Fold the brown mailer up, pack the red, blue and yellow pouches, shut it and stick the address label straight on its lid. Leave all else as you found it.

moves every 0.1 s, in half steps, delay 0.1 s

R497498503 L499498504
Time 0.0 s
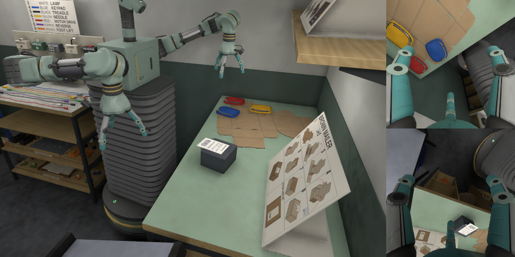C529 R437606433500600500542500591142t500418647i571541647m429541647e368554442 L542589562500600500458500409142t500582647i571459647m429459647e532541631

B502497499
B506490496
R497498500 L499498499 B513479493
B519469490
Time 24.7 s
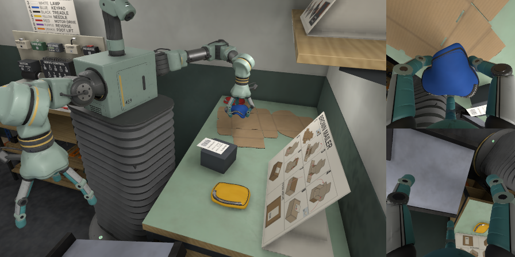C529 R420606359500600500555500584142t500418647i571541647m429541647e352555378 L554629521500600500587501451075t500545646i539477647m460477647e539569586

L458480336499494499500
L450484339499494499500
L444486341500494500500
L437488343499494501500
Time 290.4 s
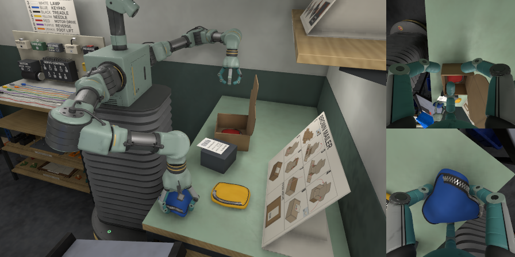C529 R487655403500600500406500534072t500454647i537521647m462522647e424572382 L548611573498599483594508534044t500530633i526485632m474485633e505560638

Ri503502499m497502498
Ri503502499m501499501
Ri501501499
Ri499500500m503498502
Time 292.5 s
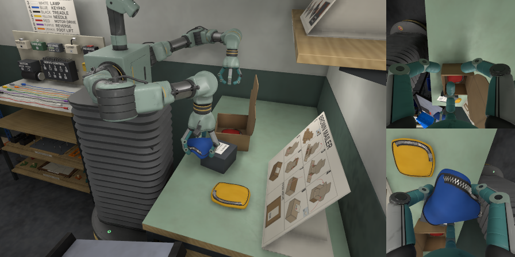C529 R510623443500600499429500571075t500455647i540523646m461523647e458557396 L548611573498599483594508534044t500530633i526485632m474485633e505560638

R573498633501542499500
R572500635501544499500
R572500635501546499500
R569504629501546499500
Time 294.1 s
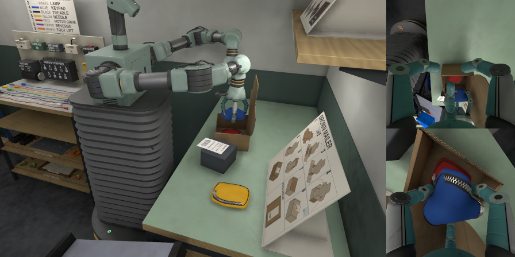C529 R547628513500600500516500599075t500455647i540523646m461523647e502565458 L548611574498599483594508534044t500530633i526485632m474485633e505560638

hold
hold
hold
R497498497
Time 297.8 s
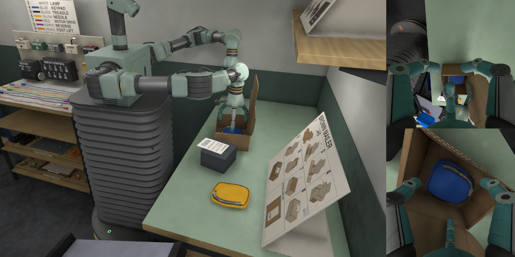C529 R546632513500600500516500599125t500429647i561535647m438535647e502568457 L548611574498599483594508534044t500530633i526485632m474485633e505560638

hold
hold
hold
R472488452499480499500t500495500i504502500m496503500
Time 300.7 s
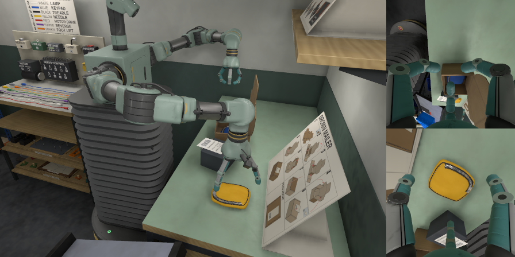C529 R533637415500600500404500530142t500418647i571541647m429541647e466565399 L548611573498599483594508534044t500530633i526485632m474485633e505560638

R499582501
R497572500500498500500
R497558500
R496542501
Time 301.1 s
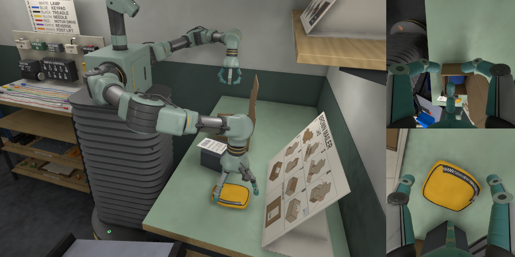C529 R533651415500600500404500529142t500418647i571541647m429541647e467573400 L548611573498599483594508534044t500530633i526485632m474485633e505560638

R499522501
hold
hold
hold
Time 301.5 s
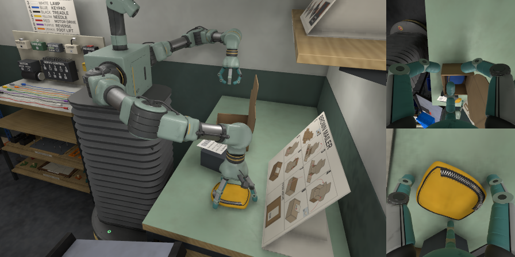C529 R533655415500600500404500528142t500418647i571541647m429541647e468574400 L548611573498599483594508534044t500530633i526485632m474485633e505560638

Rt500504500i499499499m500500499
Rt500508502i491495502m508495502
Rt500512503i487492504m512493504
Rt500513503i485492504m514492504
Rt500510502i488493502m512493502
Rt500508500i488493501m511494501
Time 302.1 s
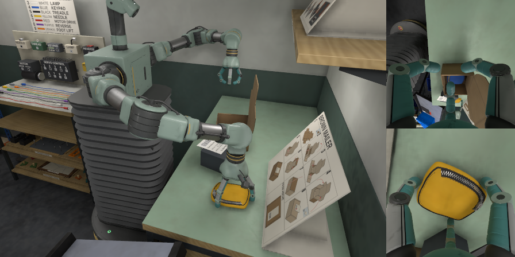C529 R534655415500600500404500528124t500430650i560535650m439535650e468574400 L548611573498599483594508534044t500530633i526485632m474485633e505560638

Rt500507500i487493501m511494501
Rt500507499i486492500m511494500
Rt500509499i485492500m510494499
R497502500t500509498i487492499
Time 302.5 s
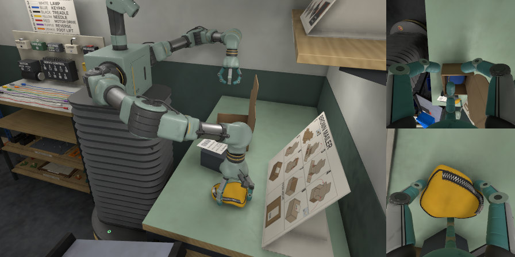C529 R533655415500600500404500528100t500440650i550529650m451529651e468574400 L548611573498599483594508534044t500530633i526485632m474485633e505560638

Rt500511498i491494498
Rt500509498i496497497
Ri500500496
Ri500501497
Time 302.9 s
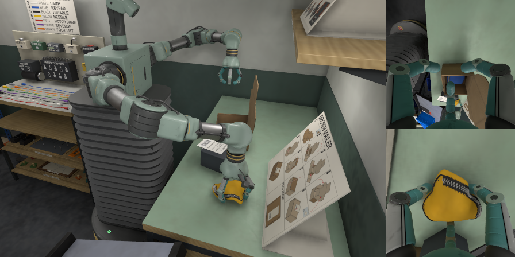C529 R534655416500600500404500528077t500453647i537521648m456526650e468574400 L548611573498599483594508534044t500530633i526485632m474485633e505560638

Ri501501499
hold
R497496500
R497476500
R497446500
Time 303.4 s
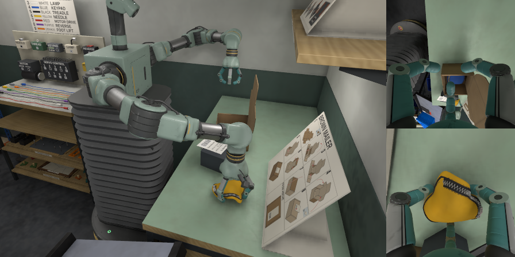C529 R533655416500600500404500528078t500454647i539522646m456525650e468574400 L548611573498599483594508534044t500530633i526485632m474485633e505560638

R497410500
R497386503
R496374513500504500500
R494376528500510500500
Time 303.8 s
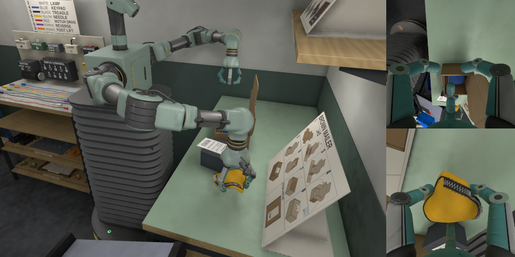C529 R533637416500600500404500529077t500454647i539522646m457525650e465565399 L548611573498599483594508534044t500530633i526485632m474485633e505560638

R491400565500526500500
R487428603500542500500
R484460634501556501500e535476533
R481482648501562501500e546484541
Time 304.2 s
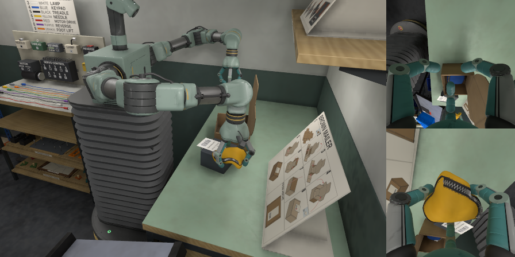C529 R532624431501600500412501548077t500454647i539522646m457525650e467557402 L548611573498599483594508534044t500530633i526485632m474485633e505560638

R482494653501564501500e556496548
R484498654500564500500
R489500654500564500500
R498502654500566500500
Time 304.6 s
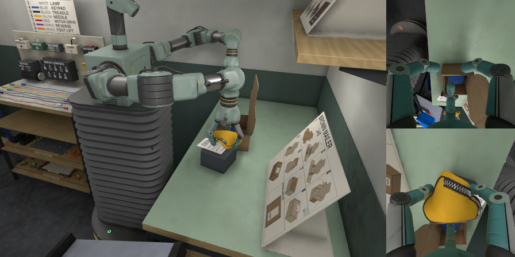C529 R530623454500600499433501574077t500454647i539522646m457525650e474556408 L548611573498599483594508534044t500530633i526485632m474485633e505560638

R511504647501564501500
R521506640503562500500
R532508632501558499500
R539510625501556499500
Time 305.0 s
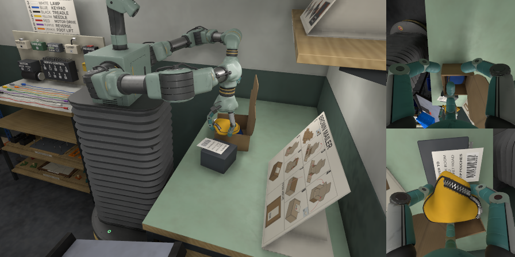C529 R533624482500600500469500595077t500454647i539522646m457525650e490559427 L548611574498599483594508534044t500530633i526485632m474485633e505560638

R546512620501554499500
R552512618501554499500
R555512618501554499500
R552512609501550499500
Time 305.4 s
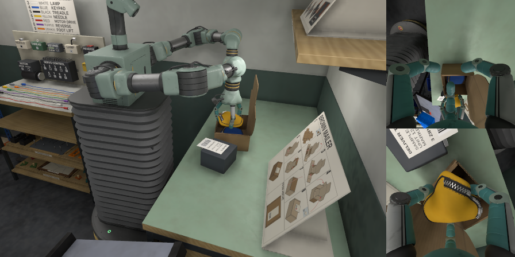C529 R541626500500600500497500600077t500454647i539522646m457525650e497562441 L548611574498599483594508534044t500530633i526485632m474485633e505560638

R535508578501534499500
R515502538501518499500
hold
hold
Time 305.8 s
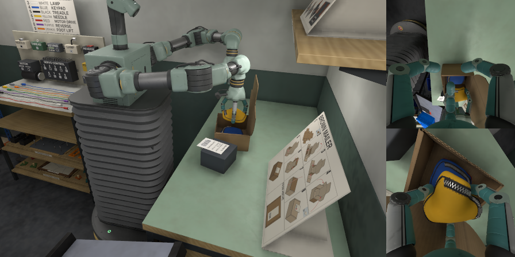C529 R547628513500600500516500599077t500454647i539522646m457525650e502565458 L548611574498598483594508534044t500530633i526485632m474485633e505560638

hold
hold
hold
R499526501
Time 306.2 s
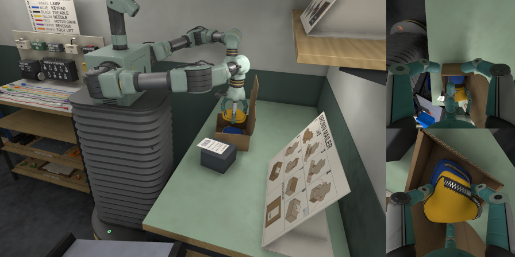C529 R547628513500600500516500599077t500454647i539522646m457525650e502565458 L548611574498599483594508534044t500530633i526485632m474485633e505560638

R499554501
R499572501
R499566499
R499556499
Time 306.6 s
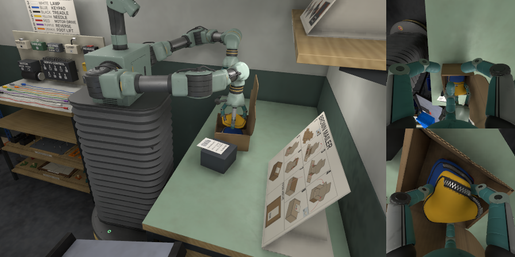C529 R547637513500600500516500599077t500454647i539522646m457525650e503570458 L548611574498599483594508534044t500530633i526485632m474485633e505560638

R496544499
R497526500
hold
hold
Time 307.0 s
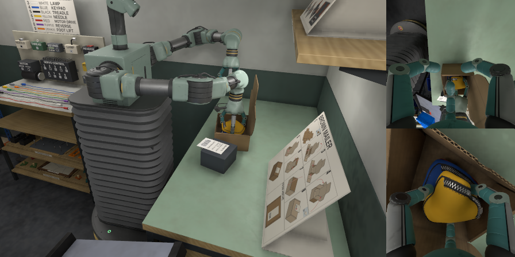C529 R547644513500600500516500599077t500454647i539522646m457525650e503575459 L548611574498599483594508534044t500530633i526485632m474485633e505560638

hold
Rt500488500i510506501m495503497
Rt500480500i517510500m484510497
Rt500482500i516509500m483510498
Rt500486500i512507500
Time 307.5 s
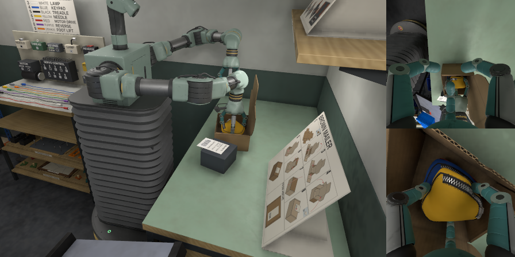C529 R547645513500600500516500599103t500440647i550529647m448530648e503576459 L548611574498599483594508534044t500530633i526485632m474485633e505560638

Rt500491500i509505500m494503499
hold
Rt500498499
hold
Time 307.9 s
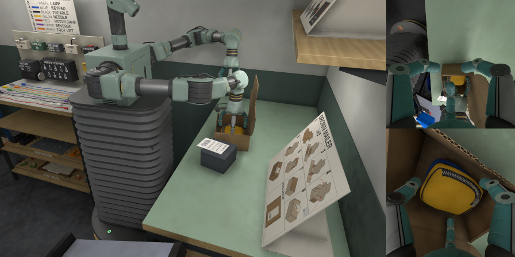C529 R547644513500600500516500599125t500428647i561535647m439535647e503575459 L548611574498599483594508534044t500530633i526485632m474485633e505560638

Rt500501500
hold
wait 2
R496480499 L497486494494534491500
R496460499 L497476492487568484500
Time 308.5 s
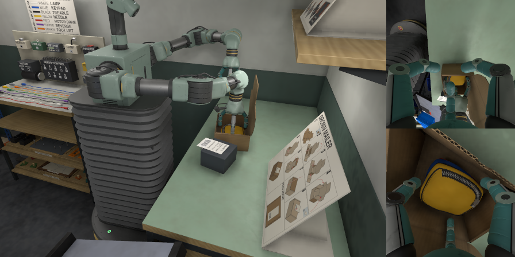C529 R547644513500600500516500599125t500429647i561535647m439535647e503575459 L548611574498599483594508534044t500530633i526485632m474485633e505560638

R493442499 L496468490483594480500
R487436499 L494466489483602477500
R482432499 L496464487482604476500
R476432498 L497466489483598477500
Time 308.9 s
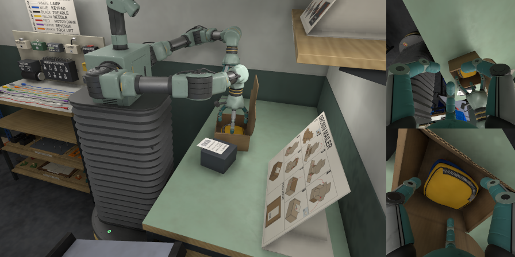C529 R546637513500600500516500599125t500429647i561535647m439535647e503570458 L548607572498597476599499488044t500530633i526485632m474485633e503559639

R479450498 L497476492487568484500
L497488494493536493500
hold
hold
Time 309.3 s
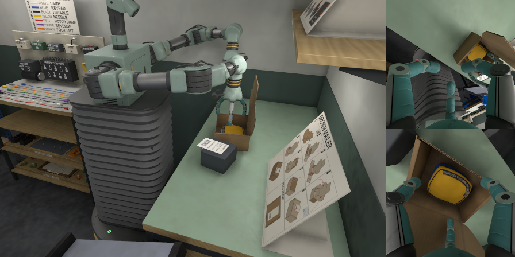C529 R543628513500600500516500599125t500429647i561535647m439535647e502565456 L548603571495595470584487447044t500530633i526485632m474485633e503558639

R499498499
hold
L496496499
hold
L497496497
L497496497
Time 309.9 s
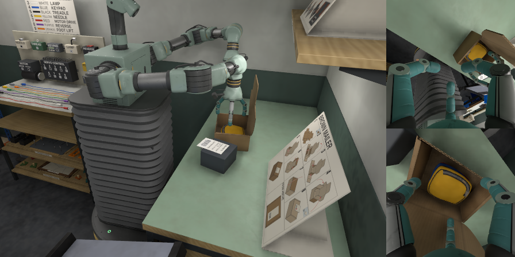C529 R544628513500600500516500599125t500429647i561535647m439535647e502564456 L548603570495595469583487446044t500530633i526485632m474485633e503559639

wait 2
R480480472503458494500t500508500i493496500m507496500 L501490496496522490500
R463464446507416490500t500512500i490495500m510494500 L506482492492546480500
R449452423510384487500i490495500m510494500 L510476490489562474500
R445450419511376489500t500506500i490494500m510494500 L510474487487568473500
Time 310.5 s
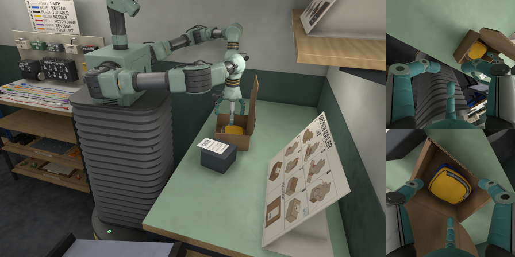C529 R542626510502600502496498600112t500436647i556532647m444532647e500562450 L549602570496595468576482438044t500530633i526485632m474485633e503558639

R448450419510374487500t500504500i490494500m510494500 L511476489486568472500
R454450422509374486500t500504500i490494500m510494500 L513478490486568472500
R461450426507374482500t500506500i490494499m510494498 L514480492486568472500
R471448428509376477500t500508499i490494494m511494493 L513480490487568473500
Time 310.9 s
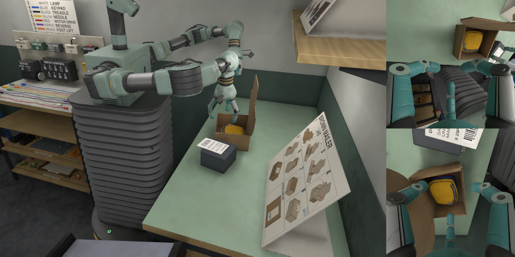C529 R533618496505599511429496571089t500444647i544526647m456525647e491557431 L551598568497592462542467416044t500530633i526485632m474485633e503558639

R478448429507376473500t500508499i490494490m511494490 L514482489486568472500
R486448429509376469500t500509498i489494487m511494488 L516484487487566470500
R495448432509378466500t500512493i496498494m504498494 L517486486487564470500
R502448436509378463500t500512490i497498495m503498496 L518488485489562469500
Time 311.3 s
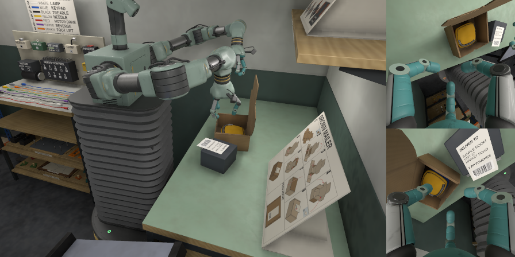C529 R529608483509597523401510496057t500455645i529517635m472516635e478553414 L554595566495589455494455411044t500530633i526485632m474485633e505558637

R509452441507382462500t500512489i501500500m499501500 L520492483490560470500
R514456446506384458500t500511497i491495495m508496495 L523496483490560470500
R523462452504384456500t500499500i498499499m501500499 L527500482490558467500
R530466459504384453500t500499498 L530504479489558466500
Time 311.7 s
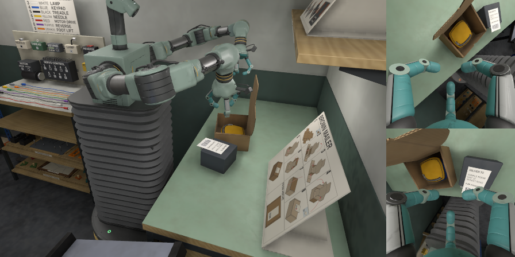C529 R531601475511594533425529441045t500469635i527515633m474515633e472553408 L558594564494588452460454421044t500530633i526485632m474485633e507558634

R538476465502386451500t500499496 L530506476490556465500
R544482473500392449500t500506498i492495496m508495496 L531508478490556465500
R551492480500394446500t500498501i501501500m499500500 L530508479490556465500
R557498486499398445500t500500499m498501501 L530508479487556465500
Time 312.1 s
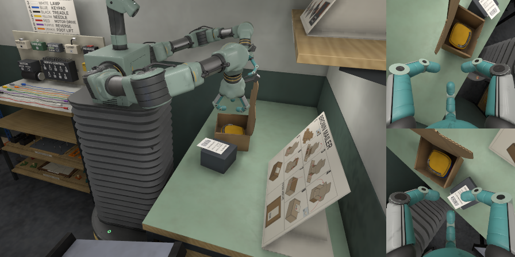C529 R537596468511590542488543411041t500470633i524514632m476514632e471554406 L563595560495586449428462443044t500530633i526485632m474485633e510560631

R564504490499398442500t500499499i505503502 L531508478487556465500
R568506495500400441500 L530510476490556465500
R569510499500400441500 L527514473490552467500
R568514500500404441500 L523520472492544472500
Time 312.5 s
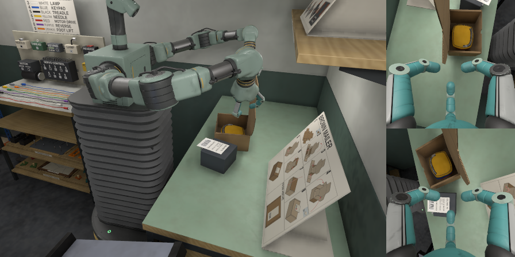C529 R550597467512585551561534428044t500470633i526515632m474515632e478559412 L570597555494583445405478477044t500530633i526485632m474485633e515562624

R555528513500424452500 L513530470494530480500
R539542526500448466500 L503532472
R520538526499472482500 L496526479
hold
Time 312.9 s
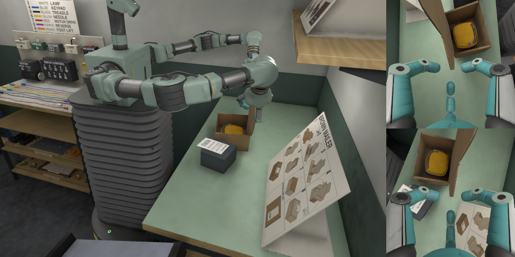C529 R559602470511582556591514461045t500470633i526515632m474515632e485564418 L573603551494582443401488494044t500530633i526485632m474485633e517565621

R499504504 L496502496500500500500
hold
hold
R500512508 L497512489
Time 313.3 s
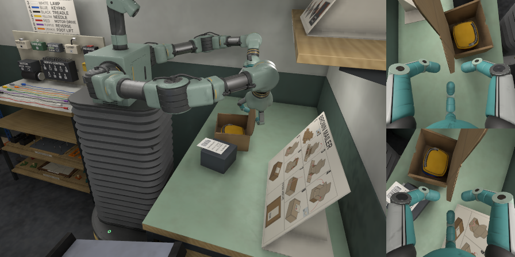C529 R560604471511582556593512464045t500470633i526515632m474515632e485564419 L572604550494582443401488494044t500530633i526485632m474485633e517566621

R501526516 L494524477
R501536524 L493534470e509512483
R503538525 L494536472e507514484
R501536527 L493536473e509516483
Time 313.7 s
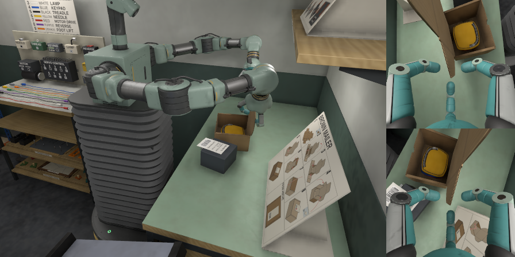C529 R561609473511582556593512464045t500470633i526515632m474515632e486568420 L572608546494582443401488494044t500530633i526485632m474485633e518568620

R501532524 L493532473e511522483
R500522517 L494522480
hold
hold
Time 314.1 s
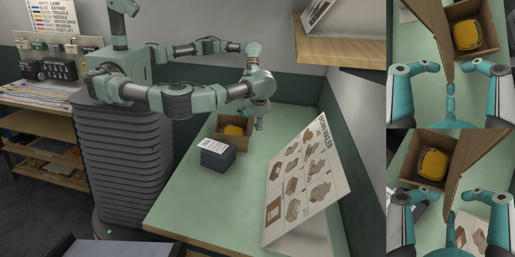C529 R562614477511582556593512464045t500470633i526515632m474515632e487570421 L572613543494582443401488494044t500530633i526485632m474485633e519570619

L496500499
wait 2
Lm499499500
Rt500503500i496498500m504498500 Lt500494500i496502500m500499500
Lm501500500
